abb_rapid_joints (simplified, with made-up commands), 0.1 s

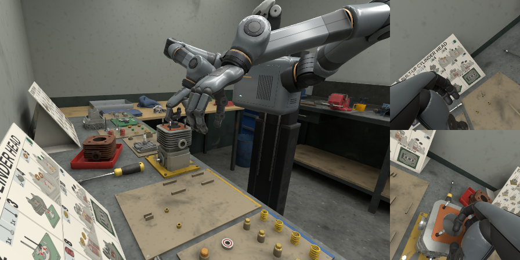R joints 98 57 -93 126 72 -82 118, 513 -47 159, -14 10 -99, 89 -43 -17, 9, tips 17 29 108, 25 64 109, 6 44 73, -13 40 66. L joints 119 79 -118 110 85 -44 52, 642 232 248, 0 0 -100, -99 11 0, 44, tips 17 -16 123, 26 -77 125, 6 -76 124, -15 -77 121. Torso joints 667. Base. Camera 977 584 379, -62 -73 -29, -77 64 4
T_ROB_R: MoveAbsJ [98.3,57.3,-92.5,126.0,72.0,-81.6,118.5], v10, fine, tool0;
T_ROB_R: g_MoveTo 8.6;
T_ROB_R: Set_thumb [17.1,28.7,107.9];
T_ROB_R: Set_index [25.5,63.6,108.6];
T_ROB_R: Set_middle [5.6,44.0,73.0];
T_ROB_R: Set_ring [-13.1,40.4,66.0];
T_ROB_L: MoveAbsJ [119.2,78.7,-118.2,110.1,85.1,-44.3,51.6], v10, fine, tool0;
T_ROB_L: g_MoveTo 43.8;
T_ROB_L: Set_thumb [17.3,-16.3,123.4];
T_ROB_L: Set_index [26.3,-76.9,124.8];
T_ROB_L: Set_middle [5.6,-76.3,124.1];
T_ROB_L: Set_ring [-15.3,-77.1,121.0];
Set_torso [666.9];
Set_base [0.0,0.0,0.0];

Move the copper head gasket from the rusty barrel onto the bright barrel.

T_ROB_R: MoveAbsJ [98.3,57.2,-92.6,125.9,72.0,-81.5,118.5], v10, fine, tool0;
T_ROB_R: g_MoveTo 9.9;
T_ROB_R: Set_thumb [17.3,26.9,107.4];
T_ROB_R: Set_index [25.6,64.1,108.6];
T_ROB_R: Set_middle [5.6,44.0,74.5];
T_ROB_R: Set_ring [-13.4,40.6,66.9];
T_ROB_L: g_MoveTo 44.0;
T_ROB_L: Set_thumb [17.3,-16.4,123.4];
T_ROB_L: Set_index [26.4,-76.9,124.7];
T_ROB_L: Set_middle [5.6,-76.4,124.1];
T_ROB_L: Set_ring [-15.4,-77.1,121.0];
